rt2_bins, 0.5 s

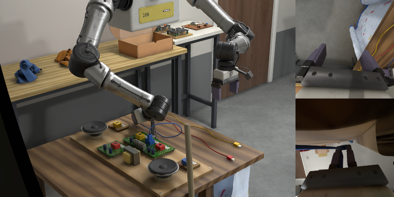R 337 -333 33, -84 8 -53, -10 -100 0, 14. L 517 -22 106, 0 0 -100, 0 -100 0, 94. Base. Camera 1651 -1389 807, -71 60 -38, 65 76 -2

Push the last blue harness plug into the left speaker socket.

0 175 124 185 127 73 128 255 128 128 128 128 128 128 0 128 128 128
